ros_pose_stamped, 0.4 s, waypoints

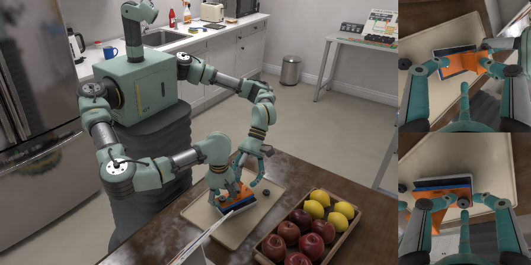R 499 -76 68, -1 15 -99, -83 -55 -7, 35, tips 0 -26 146, 22 13 147, -22 13 146. L 519 14 102, 10 -63 -77, 8 -77 64, 64, tips 0 40 147, 35 -20 147, -34 -20 147. Base. Camera 910 -664 798, -55 63 -55, 76 65 -1
right_pose: {position: {x: 0.4990, y: -0.0763, z: 0.0685}, orientation: {x: -0.879, y: 0.471, z: 0.038, w: 0.062}}
right_gripper: {position: 0.0355}
right_thumb: {thumb_x: 0.0000, thumb_y: -0.0258, thumb_z: 0.1462}
right_index: {index_x: 0.0224, index_y: 0.0129, index_z: 0.1465}
right_middle: {middle_x: -0.0220, middle_y: 0.0130, middle_z: 0.1461}
left_pose: {position: {x: 0.5186, y: 0.0137, z: 0.1018}, orientation: {x: 0.940, y: 0.054, z: 0.032, w: 0.336}}
left_gripper: {position: 0.0641}
left_thumb: {thumb_x: 0.0000, thumb_y: 0.0402, thumb_z: 0.1469}
left_index: {index_x: 0.0348, index_y: -0.0200, index_z: 0.1470}
left_middle: {middle_x: -0.0343, middle_y: -0.0199, middle_z: 0.1468}
base: {forward: 0.0000, left: 0.0000, turn_left: 0.000}

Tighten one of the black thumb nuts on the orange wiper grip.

right_pose: {position: {x: 0.4997, y: -0.0780, z: 0.0672}, orientation: {x: -0.879, y: 0.470, z: 0.039, w: 0.062}}
right_gripper: {position: 0.0359}
right_thumb: {thumb_x: 0.0000, thumb_y: -0.0265, thumb_z: 0.1462}
right_index: {index_x: 0.0222, index_y: 0.0125, index_z: 0.1462}
right_middle: {middle_x: -0.0223, middle_y: 0.0132, middle_z: 0.1462}
left_pose: {position: {x: 0.5183, y: 0.0118, z: 0.0922}, orientation: {x: 0.944, y: 0.056, z: 0.027, w: 0.323}}
left_gripper: {position: 0.0614}
left_thumb: {thumb_x: 0.0000, thumb_y: 0.0362, thumb_z: 0.1469}
left_index: {index_x: 0.0347, index_y: -0.0201, index_z: 0.1471}
left_middle: {middle_x: -0.0343, middle_y: -0.0198, middle_z: 0.1469}
base: {forward: -0.0001, left: 0.0000, turn_left: 0.000}
